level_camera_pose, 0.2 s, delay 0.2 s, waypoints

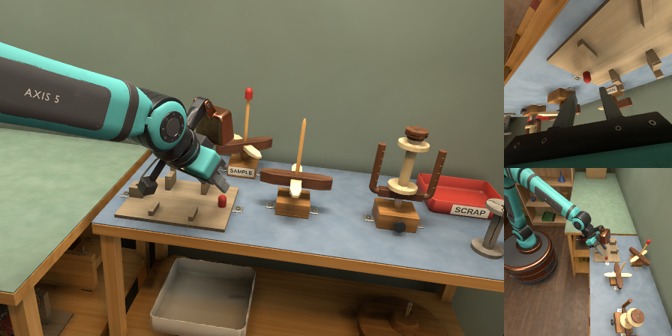R -46 375 717, 40 73 55, -81 0 58, 42. Camera 453, 3 43 90, 100 -8 0
R488594429540573555419500558042

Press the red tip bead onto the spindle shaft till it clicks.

R491602434539573556418500557034
